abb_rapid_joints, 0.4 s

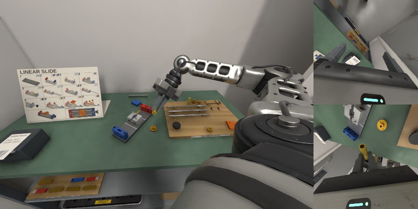R joints 73 89 -69 112 -58 74 49, 370 -302 161, 11 59 -80, -46 -69 -57, 15. L joints -35 134 52 96 125 -93 38, 420 262 301, 0 0 -100, 0 100 0, 110. Torso joints 436. Base. Head -43 36. Camera 104 -60 445, 59 -55 -59, -68 -73 0
T_ROB_R: MoveAbsJ [73.3,88.9,-69.4,112.1,-57.7,73.7,49.0], vmax, fine, tool0;
T_ROB_R: g_MoveTo 14.7;
T_ROB_L: MoveAbsJ [-34.9,133.8,52.2,95.8,125.2,-93.4,38.3], vmax, fine, tool0;
T_ROB_L: g_MoveTo 110.0;
Set_torso [436.1];
Set_base [0.0,0.0,0.0];
Set_head [-42.9,36.0];

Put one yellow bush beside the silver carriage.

T_ROB_R: MoveAbsJ [77.4,65.9,-72.4,100.5,-66.3,79.4,84.2], vmax, fine, tool0;
T_ROB_R: g_MoveTo 0.0;
T_ROB_L: MoveAbsJ [-34.9,133.8,52.3,95.7,125.3,-93.5,38.2], vmax, fine, tool0;
Set_base [-0.1,0.0,0.0];
